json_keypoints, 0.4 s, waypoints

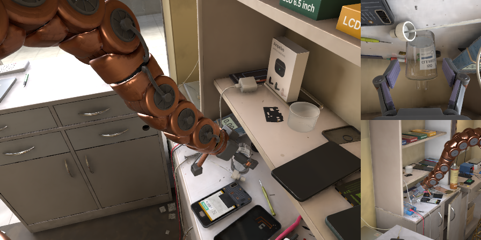R 684 -200 748, 60 -34 -72, 49 87 0, 79. Camera 198 -353 1266, 64 47 -61, 54 -84 -8
{"arm": {"points": [611.4, -159.0, 834.2, 659.6, -243.2, 748.1, 708.0, -157.1, 747.6]}}

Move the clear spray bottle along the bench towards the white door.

{"arm": {"points": [612.1, -160.8, 831.7, 660.7, -244.5, 745.3, 708.9, -158.4, 745.3]}}
